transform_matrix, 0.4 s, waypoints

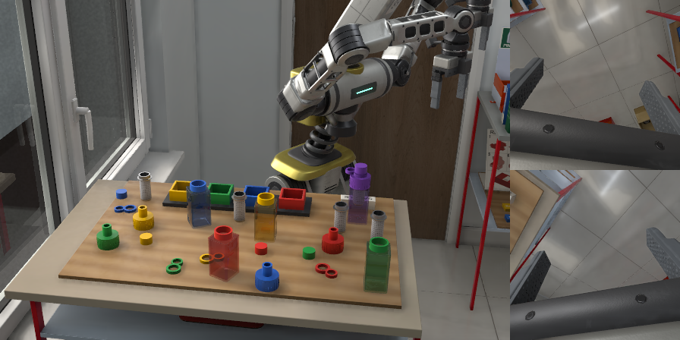R 403 -16 281, 0 0 -100, 0 100 0, 110. L 278 293 335, 0 0 -100, 0 100 0, 110. Base. Camera 1300 -1525 847, -67 61 -42, 67 74 0
right matrix: -1.000 0.000 0.000 0.403 0.000 1.000 0.002 -0.016 0.000 0.002 -1.000 0.281; gripper: 0.110
left matrix: -1.000 0.000 -0.001 0.278 0.000 1.000 0.001 0.293 0.001 0.001 -1.000 0.335; gripper: 0.110
base: 0.000 0.000 0.000

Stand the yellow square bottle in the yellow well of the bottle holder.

right matrix: -1.000 -0.001 0.000 0.403 -0.001 1.000 0.001 -0.016 0.000 0.001 -1.000 0.281
left matrix: -1.000 0.000 0.000 0.278 0.000 1.000 0.000 0.293 0.000 0.000 -1.000 0.335
base: 0.000 0.000 -0.184
